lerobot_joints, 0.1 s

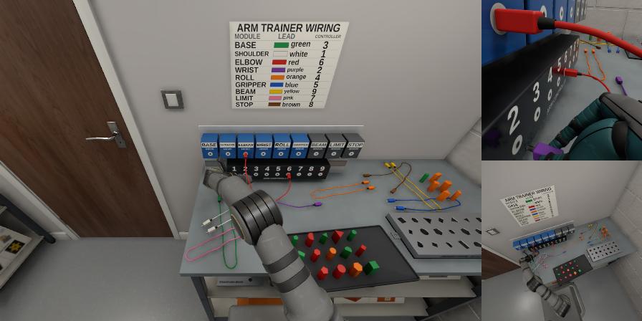R joints -34 53 -7 70 -55 64 168, 626 133 63, 66 -6 -75, -9 -100 0, 3, tips 15 27 106, 13 47 106, 6 38 53. Torso joints 534. Base. Camera 25 159 667, 77 -1 -63, -1 -100 0
{"j1.pos": -34.1, "j2.pos": 53.3, "j3.pos": -7.5, "j4.pos": 69.8, "j5.pos": -54.6, "j6.pos": 63.7, "j7.pos": 168.2, "grip.pos": 3, "thumb_x.pos": 15.0, "thumb_y.pos": 26.8, "thumb_z.pos": 105.6, "index_x.pos": 13.4, "index_y.pos": 46.7, "index_z.pos": 106.2, "middle_x.pos": 5.6, "middle_y.pos": 37.6, "middle_z.pos": 52.9, "t1.pos": 533.7, "forward.pos": 0.0, "left.pos": 0.0, "turn_left.pos": 0.0}

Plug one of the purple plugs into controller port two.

{"j1.pos": -32.5, "j2.pos": 53.9, "j3.pos": -6.4, "j4.pos": 67.6, "j5.pos": -53.6, "j6.pos": 63.4, "j7.pos": 164.0, "grip.pos": 0, "thumb_x.pos": 16.1, "thumb_y.pos": 44.4, "thumb_z.pos": 100.1, "index_x.pos": 16.8, "index_y.pos": 29.5, "index_z.pos": 99.4, "middle_x.pos": 5.6, "middle_y.pos": 37.6, "middle_z.pos": 52.8, "t1.pos": 533.7, "forward.pos": 0.0, "left.pos": 0.1, "turn_left.pos": 0.0}
